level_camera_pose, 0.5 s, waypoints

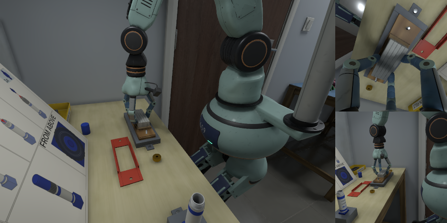R -91 282 508, 1 100 0, -92 0 -39, 50, tips 0 -36 146, 27 15 146, -28 16 146. Base. Camera 337, 3 45 89, 100 -7 0
R477571377501600500408500461050t500500500i500500500m500500500 B500500500

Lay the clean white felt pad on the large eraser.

R477572377501600500408500461035t500511497i498494499m506491497
